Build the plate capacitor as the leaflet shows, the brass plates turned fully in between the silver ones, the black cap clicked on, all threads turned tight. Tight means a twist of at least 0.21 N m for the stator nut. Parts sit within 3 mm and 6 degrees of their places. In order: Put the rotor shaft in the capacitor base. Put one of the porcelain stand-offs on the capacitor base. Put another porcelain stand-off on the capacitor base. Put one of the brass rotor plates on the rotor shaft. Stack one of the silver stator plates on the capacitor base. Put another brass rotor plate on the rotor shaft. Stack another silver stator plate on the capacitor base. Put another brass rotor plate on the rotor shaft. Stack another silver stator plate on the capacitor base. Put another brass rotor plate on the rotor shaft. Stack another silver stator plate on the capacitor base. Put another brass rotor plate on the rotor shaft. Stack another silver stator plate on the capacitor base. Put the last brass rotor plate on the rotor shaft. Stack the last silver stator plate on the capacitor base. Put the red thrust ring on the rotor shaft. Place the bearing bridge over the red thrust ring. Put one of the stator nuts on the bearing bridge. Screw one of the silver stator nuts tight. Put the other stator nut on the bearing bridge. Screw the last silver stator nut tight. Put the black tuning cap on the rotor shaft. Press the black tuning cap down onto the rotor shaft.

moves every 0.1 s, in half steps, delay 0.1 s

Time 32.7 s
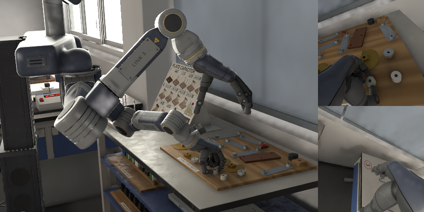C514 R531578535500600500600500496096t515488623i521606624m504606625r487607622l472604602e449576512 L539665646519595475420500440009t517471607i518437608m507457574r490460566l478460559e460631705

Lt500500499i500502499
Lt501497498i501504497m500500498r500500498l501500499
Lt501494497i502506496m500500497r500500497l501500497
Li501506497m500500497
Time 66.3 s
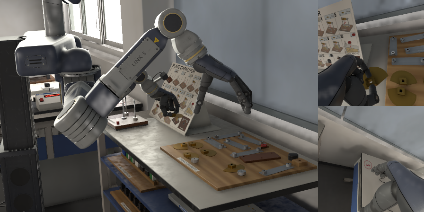C514 R531578535500600500600500496096t515488623i521606624m504606625r487607622l472604602e449576512 L504636739525595481440500420009t518470607i518437609m507455562r490458556l478458550e417639726

L441482590502480501500
L442484588502478501500
L442486588500478500500e477492514
L440486588500478500500e475488518
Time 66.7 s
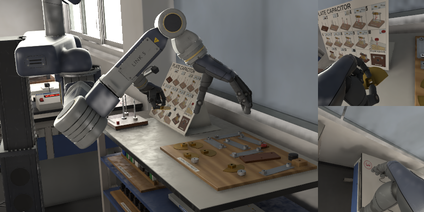C514 R531578535500600500600500496096t515488623i521606624m504606625r487607622l472604602e450576512 L492632758528595486454500411009t518470607i518437609m507455562r490458556l478458550e411638727

L440486588500478500500e479488517
L442488588500478500500e482486516
L442490588502478501500e482486516
L442490588502478501500e483484519
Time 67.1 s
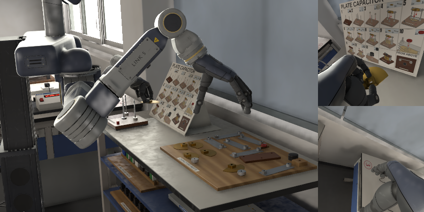C514 R531578535500600500600500496096t515488623i521606624m504606625r487607622l472604602e450576512 L480629778530595490469500405009t518470607i518437609m507455562r490458556l478458550e407636730

L440492588500478500500e485484520
L440494588500478500500e485482520
L442494588502478501500e486480522
L440492588502478501500e488478523
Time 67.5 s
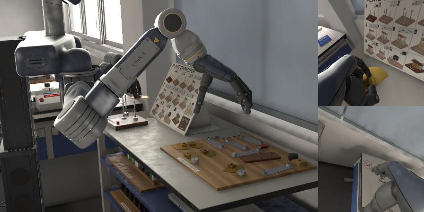C514 R531578535500600500600500496096t515488623i521606624m504606625r487607622l472604602e450576512 L467628798530595495485500401009t518470607i518437609m507455562r490458556l478458550e403632735

L440492588500478500500e490476524
L443494586500478500500e492474525
L447498582502476501500e494476524
L451504573503476499500e497480518
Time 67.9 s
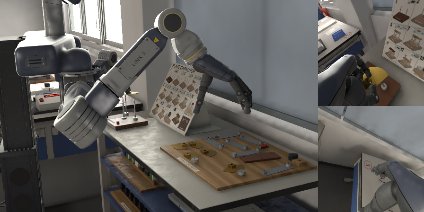C514 R531578535500600500600500496096t515488623i521606624m504606625r487607622l472604602e450576512 L455627817531595500502499400009t518470607i518437609m507455562r490458556l478458550e401626741

L460518557503484499500
L472528540
L485520520t501494497r500499500
L494506504
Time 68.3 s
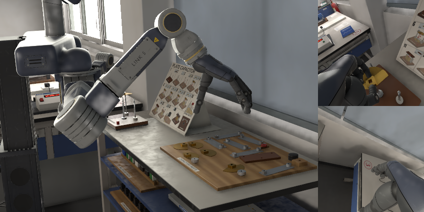C514 R531578535500600500600500496096t515488623i521606624m504606625r487607622l472604602e450576512 L448631829531595503511500401009t518470607i518437609m507455562r490458556l478458550e400623743

hold
hold
hold
hold
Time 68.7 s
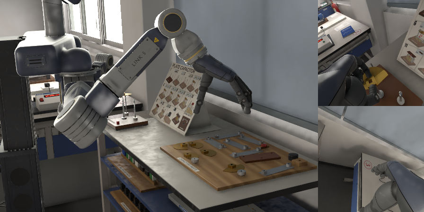C514 R531578535500600500600500496096t515488623i521606624m504606625r487607622l472604602e450576512 L448632829531595504511501401009t518470607i518438609m507455562r490457556l478458550e400624743

L499500497
L500498496
hold
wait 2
L496502500
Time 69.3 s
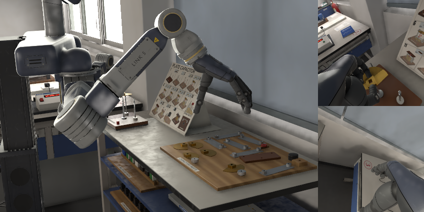C514 R531578535500600500600500496096t515488623i521606624m504606625r487607622l472604602e450576512 L448632829531595504511501401009t518470607i518438609m507455562r490457556l478458550e400624742

L496502500502502501500
L496502500504504502500
L496502498
L496506498
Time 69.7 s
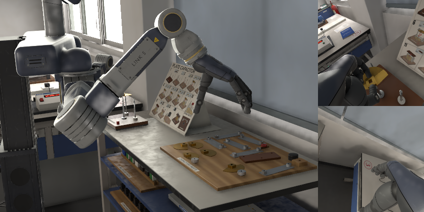C514 R531578535500600500600500496096t515488623i521606624m504606625r487607622l472604602e450576512 L447632829530595505509502400009t518470607i518438609m507455562r490457556l478458550e400624742

L498510499
L498516499
L498520499
L498524499
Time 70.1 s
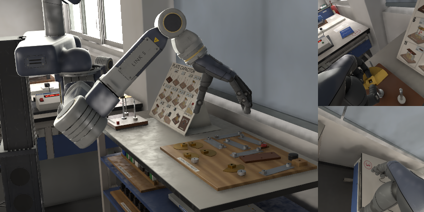C514 R531578535500600500600500496096t515488623i521606624m504606625r487607622l472604602e450576512 L447635829530595505509502400009t518470607i518438609m507455562r490457556l478458550e400626741

L498528499
L498526499
L498518499
L498514499
